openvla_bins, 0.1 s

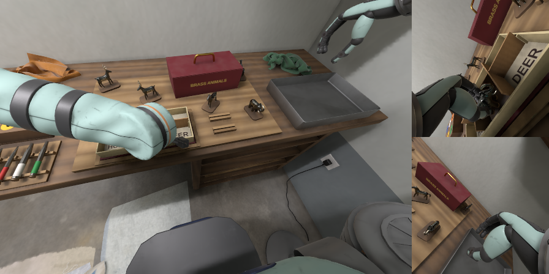R 302 -205 336, -6 54 84, -24 -82 52, 32, tips 13 17 104, 18 62 105, 4 62 105. L -182 -9 397, -42 49 76, 27 87 -41, 14, tips 13 -25 104, 17 -50 106, 4 -52 105. Base. Camera 398, 6 -54 -84

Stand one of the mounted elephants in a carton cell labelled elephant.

128 128 128 128 128 128 102 128 128 128 128 128 128 128 128 128 128 128 128 128 128 128 0 128 128 128 128 128 128 128 128 128 128 128 128
